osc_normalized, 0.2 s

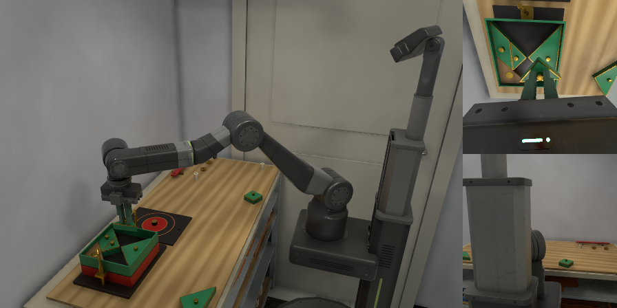R 646 390 207, 0 -1 -100, -99 -13 0, 11. Base. Camera 33 1217 896, 28 -86 -43, -95 -31 0

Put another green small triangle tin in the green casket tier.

[-0.030, 0.256, -0.200, 0.005, -0.007, -0.108, 1.00, 0.000, 0.000, 0.000]
